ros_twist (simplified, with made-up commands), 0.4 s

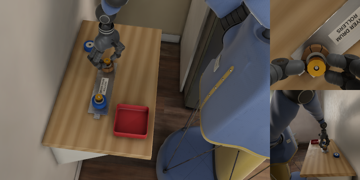R 605 -67 54, 0 0 -100, 72 70 0, 33, tips 0 -28 159, 15 27 160, -15 27 160. Base. Camera 436 722 968, 3 -59 -81, -99 -13 6

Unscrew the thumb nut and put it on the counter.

twist: {linear: {x: -0.001, y: 0.002, z: 0.000}, angular: {x: 0.00, y: 0.00, z: -0.95}}
gripper: {position: 0.012}
thumb: {thumb_x: 0.000, thumb_y: 0.021, thumb_z: -0.001}
index: {index_x: 0.000, index_y: -0.019, index_z: -0.001}
middle: {middle_x: 0.000, middle_y: -0.019, middle_z: -0.001}
cmd_vel: {linear: {x: 0.000, y: 0.000}, angular: {z: 0.000}}
